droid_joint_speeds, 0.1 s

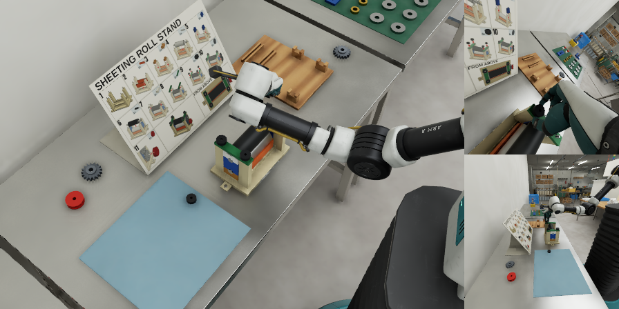R joints 33 8 68 -30 -98 82, 519 -402 150, 0 0 -100, -3 -100 0, 17, tips 16 25 124, 15 68 125, 7 44 64, -10 41 58, -22 41 52. Torso joints 451. Base. Camera 299 501 1233, 18 -54 -82, -95 -31 0

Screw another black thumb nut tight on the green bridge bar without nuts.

[-0.58, 0.35, 0.94, 0.99, 0.75, -1.77, 0.82, 0.000, 0.000, 0.000, 0.000, 0.000, 0.000, -0.005, 0.003, 0.011, 0.000, 0.005, 0.012, -0.002, -0.002, 0.021, 0.000, 0.000, 0.000, 0.00]
